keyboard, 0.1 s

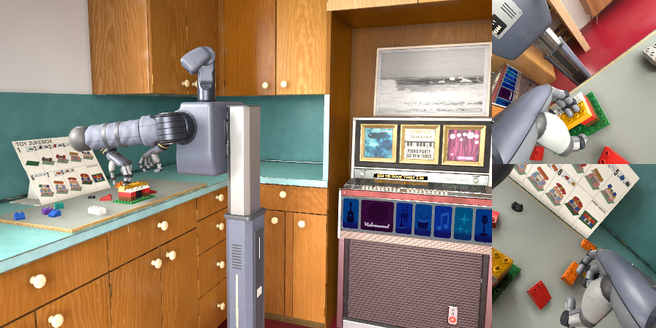R -445 312 2019, 0 100 0, -92 0 40, 27, tips 16 18 106, 17 76 108, 6 43 74, -10 40 66, -22 39 60. L -532 324 1828, 1 100 -1, -92 2 39, 37, tips 15 -19 125, 24 -73 124, 7 -71 124, -10 -40 65, -22 -39 59. Base. Camera 413, 0 13 99, 100 1 0

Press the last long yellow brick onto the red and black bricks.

L> r8 z5 middle -1 -1 1
